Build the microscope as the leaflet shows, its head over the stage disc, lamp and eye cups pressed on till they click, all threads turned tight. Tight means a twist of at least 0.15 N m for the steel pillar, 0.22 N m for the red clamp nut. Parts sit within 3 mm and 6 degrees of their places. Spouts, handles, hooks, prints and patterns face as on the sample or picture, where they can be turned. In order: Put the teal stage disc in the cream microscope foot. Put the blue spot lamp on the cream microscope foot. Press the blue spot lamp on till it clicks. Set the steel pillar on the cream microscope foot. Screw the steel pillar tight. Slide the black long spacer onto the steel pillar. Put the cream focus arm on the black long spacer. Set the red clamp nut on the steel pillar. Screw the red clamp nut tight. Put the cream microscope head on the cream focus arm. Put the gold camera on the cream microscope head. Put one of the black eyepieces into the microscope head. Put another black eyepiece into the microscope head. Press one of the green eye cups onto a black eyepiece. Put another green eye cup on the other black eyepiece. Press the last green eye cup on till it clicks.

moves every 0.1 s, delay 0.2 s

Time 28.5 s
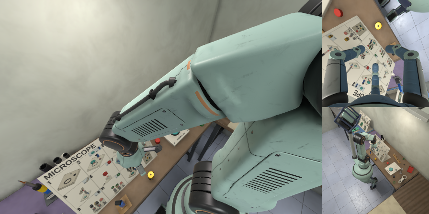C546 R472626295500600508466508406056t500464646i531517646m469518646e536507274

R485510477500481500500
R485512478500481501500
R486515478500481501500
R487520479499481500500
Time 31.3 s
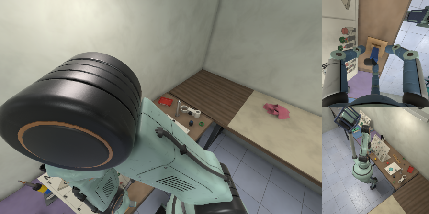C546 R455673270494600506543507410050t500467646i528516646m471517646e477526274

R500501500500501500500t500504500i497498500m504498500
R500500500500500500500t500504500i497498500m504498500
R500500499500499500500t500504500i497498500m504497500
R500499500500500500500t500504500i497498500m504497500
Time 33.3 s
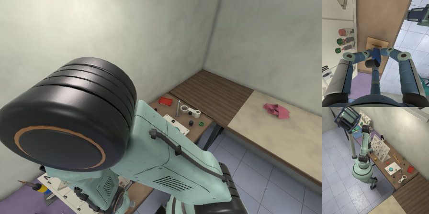C546 R455674270495600505542507409016t500485646i518510645m489507645e476527274

R500500500t500506497i493495497m506496497
hold
hold
R500496500
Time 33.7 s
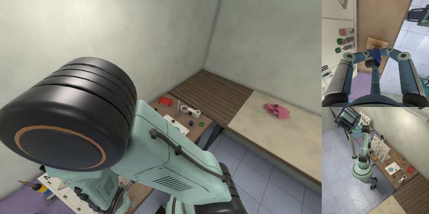C546 R455674270495600505542507410016t500486646i518510645m489507645e476527274

R500491500
R500484500501499501500
R500478500501500501500
R500471500502504501500
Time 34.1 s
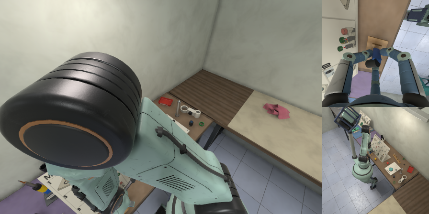C546 R455670270494600506543508410016t500486646i518510646m489507645e480524274

R500466500502509501500
R500462499503513502500i492494496m506495497
R500460499504516502500t500507497i491493495m507494496
R501463499504518503500t500508496i489492494m509494495
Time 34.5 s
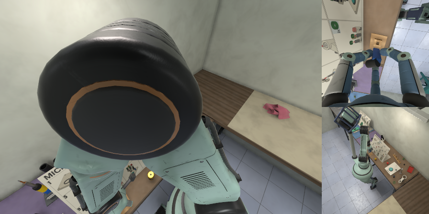C546 R455654270493599511529513405016t500485646i518510645m489506646e496515274

R501469501503518503500t500509496m509494495
R501476503501518502500
R502481505500519502500
R503484508499519502500
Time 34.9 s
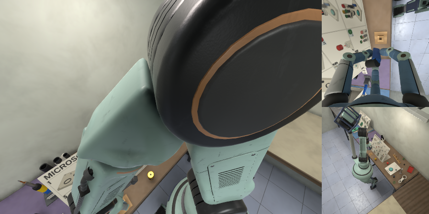C546 R456641271492598516501517401015t500485646i518510645m489506645e510510274

R505486510499518502500
R506488511499519502500
R506489512499519502500t500508496i491494495m506495496
R507491513499518501500t500506498i493495497m504496498
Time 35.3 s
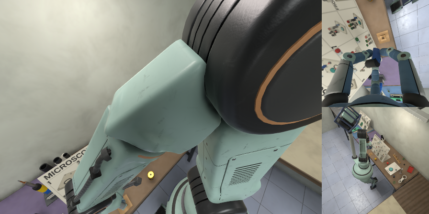C546 R458636275493598517477515404015t500485646i518510645m489506645e518509276

R508492515499518501500
R508493516499519501500t500506497
R508493516499519501500
R509494517499518501500
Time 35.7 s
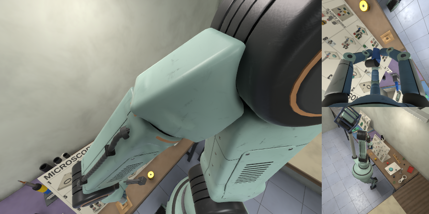C546 R462632282496599517448512416016t500485646i518510645m489506646e524508276

R509495517499519501500
R509496518499519501500
R509497518499519501500
R510497519500519501500
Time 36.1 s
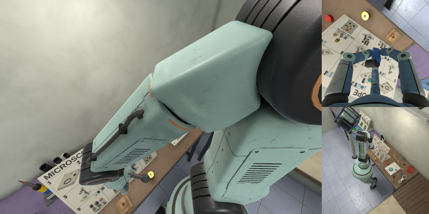C546 R466630289499599515426510434016t500485646i518510645m489506646e528508276

R511498519500519501500
R511498519500518501500
R510499520500518501500i493494496
R510499520500518501500
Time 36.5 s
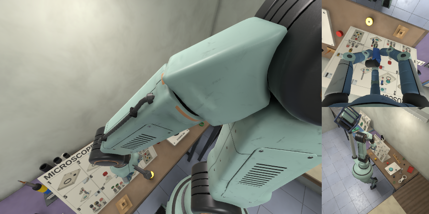C546 R470629296501599515412508454016t500485646i518510645m489506646e531507275

R510499520500519501500
R510499519500519501500
R510500518499519501500
R510500518499519501500
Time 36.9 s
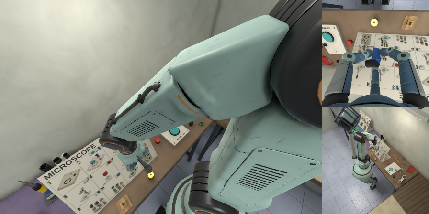C546 R474629304503599513402506480016t500485646i518510645m489506646e532507274

R509500518500518501500
R510501518500519501500
R510501518500519501500
R510501519500519501500
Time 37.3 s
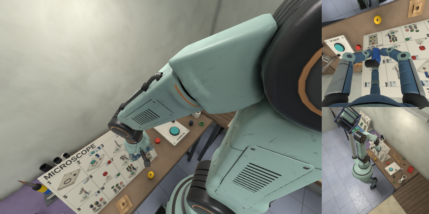C546 R479629312505599511400504508016t500485646i518510645m489506646e530507273

R510500519501518501500
R510501518501518501500
R510502518500519501500
R510502518500519502500
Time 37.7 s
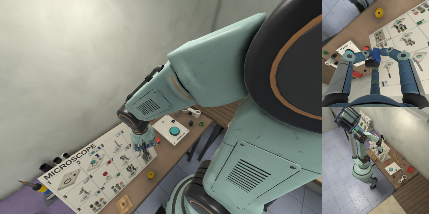C546 R483629320506599510406502535016t500485646i518510645m489506646e528507274

R510502518500518502500
R510502518500519501500
R510503519500519501500
R510503519500518501500
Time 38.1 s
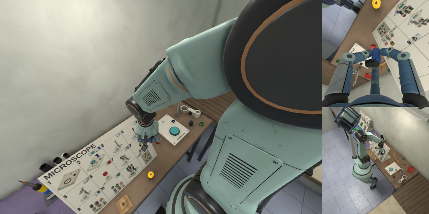C546 R487630327506600507420500561016t500485646i518510645m489506646e525508276

R510503518500518501500
R511504518501519501500t500507497i494493496m504497498
R511505518501519502500
R510505519500518502500
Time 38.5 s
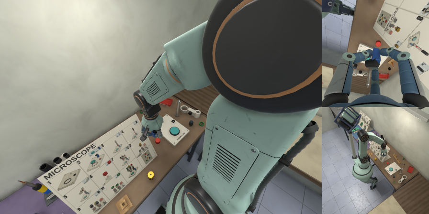C546 R493632336506600505443499582016t500485646i518509645m489506646e523509280

R510505519500518501500
R511505519500519501500
R511506519500519502500
R511506519501518502500
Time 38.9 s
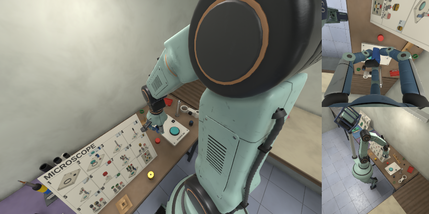C546 R497634343505600504465498594016t500485646i518509645m489506646e520510286

R511507519501518502500
R510508519500519502500
R511508519500519502500
R511509519500518501500
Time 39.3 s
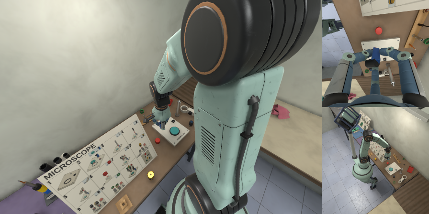C546 R501637351502600503493497600016t500485646i518509645m489506646e519512293

R511509518500518501500
R511510518500519502500
R511510519501519502500
R511511520501519502500
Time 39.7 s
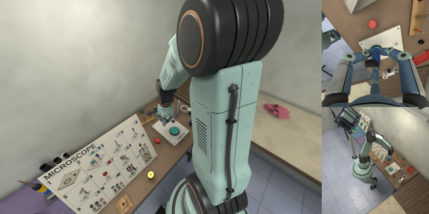C546 R506642360500600502524498597016t500485646i518509645m489506646e518514301

R511512520500518502500
R512513520500518502500
R512513520500519502500
R512513521500519502500i493495497m503496498
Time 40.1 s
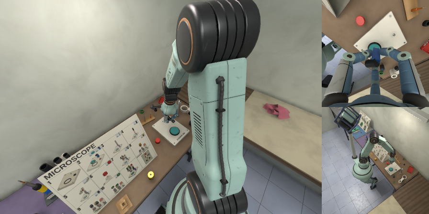C546 R511647368498600502547499588016t500485646i518509645m489506646e519518310

R512513521500518502500
R512514521500518502500
R512514521500519502500
R512514521500518502500
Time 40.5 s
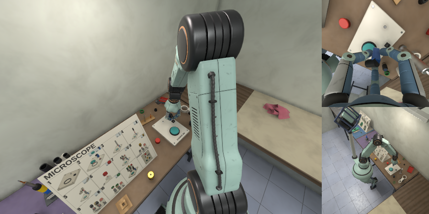C546 R516652377496600502570501572016t500485646i518509645m488505646e520523319

R512514520500517502500t500508496i492494496m504496497
R510518516500514502500
R507522511500510502500i493494496m504497498
R503521506
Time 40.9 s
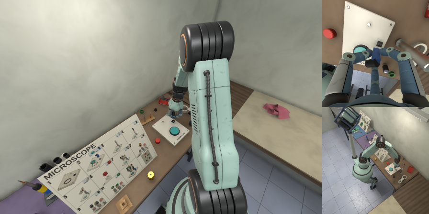C546 R521660386493600503586504551016t500485646i518510645m488505646e523529328

R501516502
R500508500
R500502500
hold
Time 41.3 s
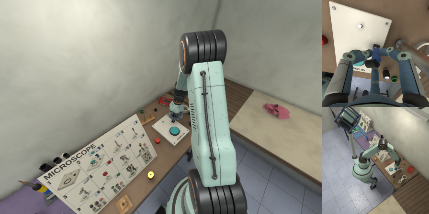C546 R521666387493600503587505549016t500485646i518510645m488505646e523534333

hold
R500501500499501499500
R500502500498503498500
R499503500497503498500
R499503500497503498500
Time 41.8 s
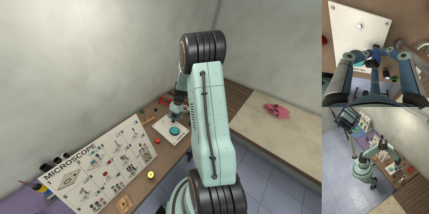C546 R521666387494600502588504548016t500485646i518510645m488505646e523534334

R500503500497503498500
R500504500
R500505500
R500505500t500507497i493493496m505498498
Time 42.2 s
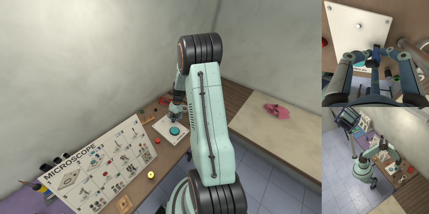C546 R521668386497600498590504543016t500485646i518509645m488505646e522536335

R500505499
R500505500
R500504500
hold
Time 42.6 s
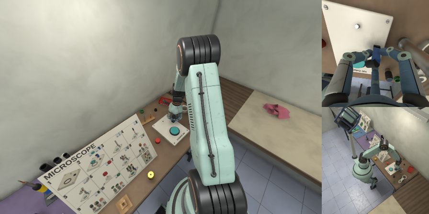C546 R521670386497600498590504544016t500485646i519509645m489506646e522537337

R500500500t500509496i490493495m505496497
hold
hold
hold
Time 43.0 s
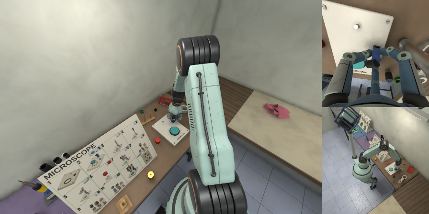C546 R521670387497600498590504543015t500486646i518509645m489506646e522537337

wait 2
Rt500505498i494496498m503498499
Rt500501500i499500500m501500500
Rt500498500i502501500m498501500
Rt500496500i503502500m496502500
Rt500489500i508505500m488507500
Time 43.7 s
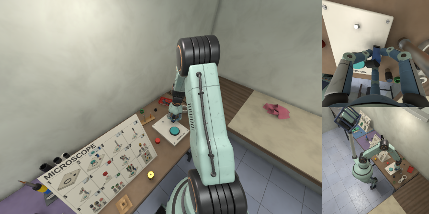C546 R521670387497600498590504544018t500485646i519510645m488506646e522537337

Rt500486500i511507501m487508500
Rt500490500i506504501
R500499499i500501501
R500492499i497499501
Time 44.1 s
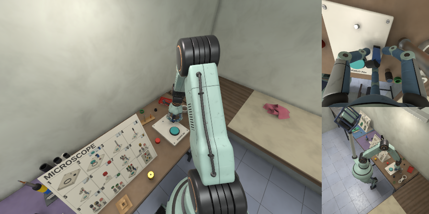C546 R521670387497600498590504544040t500473646i528515646m478512646e522538337

R500484500
R500476500m500500501
R499472500t500504501i495497500m503498501
R498477501501500498500
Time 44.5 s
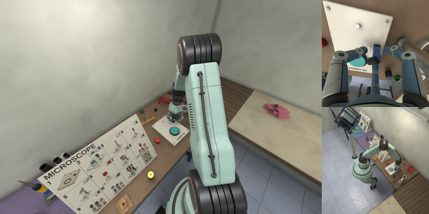C546 R521666386497600498590504543043t500470646i526515647m474514646e522534333

R498487501502500497500t500504500i495497500m505498500
R498495501t500506500i495497500m505497500
R500499500500500499500t500506500i495497500m505497500
R500501500t500505500i495497500m505497500
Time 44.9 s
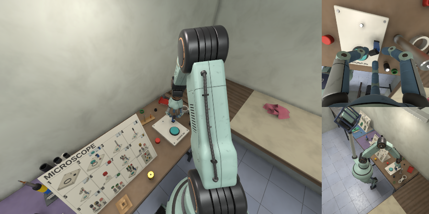C546 R521657387499600500590500543032t500476647i520512647m479512647e522530329

R500501500t500506500i495497500m505497500
R500501500t500506500i495497500m505497500
Rt500505500i495497500m505497500
R500501500t500506500i495497500m505497500
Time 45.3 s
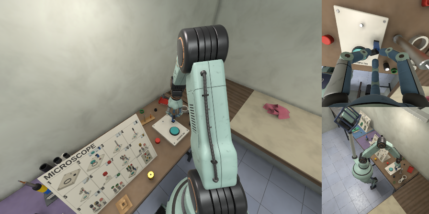C546 R521658387500600500590500544018t500483647i514509647m485509647e521530329

Rt500505500i495497500m506497500
R500501500t500506499i495497499m506497499
Rt500506499i494497499m506497499
Rt500505500i495497500m505497500
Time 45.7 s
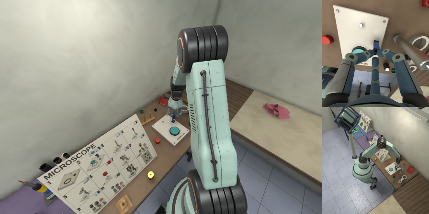C546 R521658387500600500590500544006t500489647i510506647m490506647e521530329

Rt500504500m504498500
Rt500504498i494496497m506497497
Rt500505498i493495496m507496496
Rt500505498
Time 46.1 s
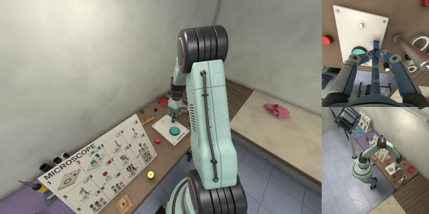C546 R521658387500600500590500544000t500493647i506504648m493504648e521530329

R500502500i493496496
R500504500
R500505500t500505497
R500505500
R500507500t500507497i491496495m510494495
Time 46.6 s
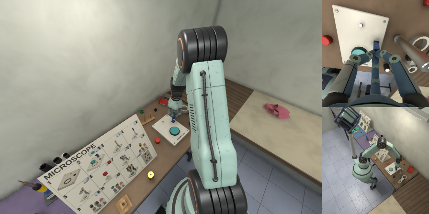C546 R521659387500600500590500544000t500493647i505502647m493504648e521531330

R500508501t500507497
R500510501
R500512500
R498513500
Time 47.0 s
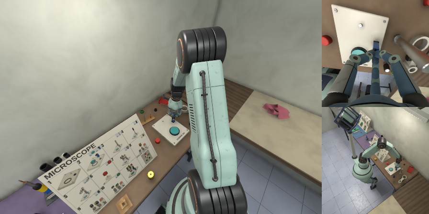C546 R521660387500600500590500544000t500493647i505503647m494505647e521531331

R498515500
R498517501
R499501501
hold
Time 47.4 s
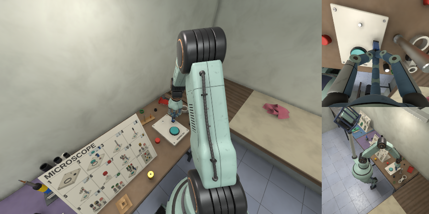C546 R521660388500600500590500544000t500493647i505504647m494505647e521532332

hold
hold
Ri492494495
hold
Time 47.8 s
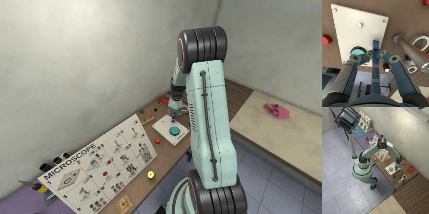C546 R521659387500600500590500544000t500493647i505504647m495504647e521531330

R498501500
R498493500
R499485501500498500500m507494495
R501479504500493500500t500498498i500499498m500499497
R504477508500488500500t500485499i513507499m487507499
R505481511500484500500t500478499i520512499m480511499
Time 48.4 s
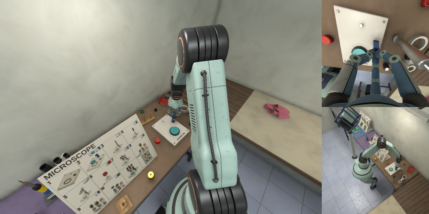C546 R521655387500600500589500546000t500493648i506504647m494504648e522529327

R505486512500482500500t500480500i519511500m481511500
R505489512500482500500
R505489512500482500500
R505489512500482500500
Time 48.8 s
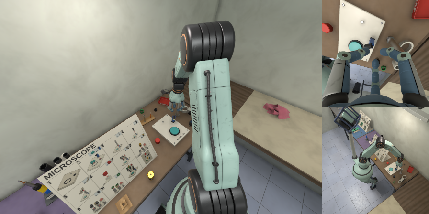C546 R523647392500600500573500568042t500470646i525514646m475514646e523528326

R506488512500482500500
R506488512500482500500
R505489512500481500500
R505489513500481499500
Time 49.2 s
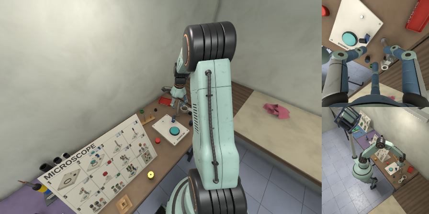C546 R525642397499600500555500584046t500469646i527515646m473515646e525528327

R505489512500482499500
R505489512500482500500
R505489512501482500500
R505491511501483500500
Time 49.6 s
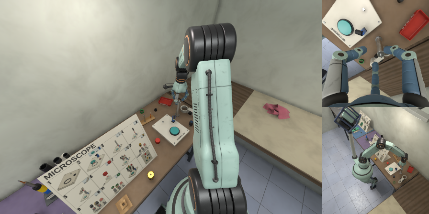C546 R528637402500600500530500595046t500469646i527515646m473515646e526530329

R504495509500484500500
R503502508500488499500
R503509506500492499500
R502513503500496500500
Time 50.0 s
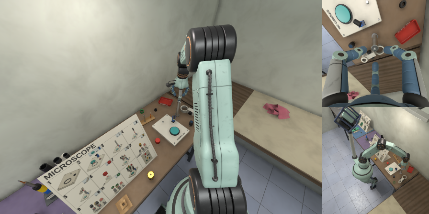C546 R530635407500600500504500600046t500469646i527515646m473515646e527531331

R501513501
R500507500
R499502500
hold
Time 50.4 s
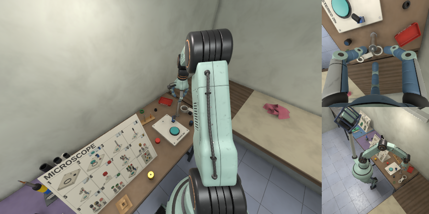C546 R530639408500600500500500600046t500469646i527515646m473515646e527533333

R500501500
hold
hold
R501505496
